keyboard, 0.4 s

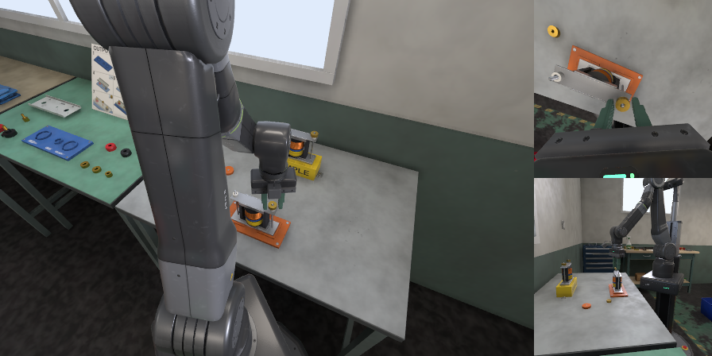R 16 571 437, 0 100 0, 100 0 5, 32. Base. Head -27 47. Camera 1508, 0 73 69, 100 0 0

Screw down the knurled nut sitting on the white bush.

> a1 q27
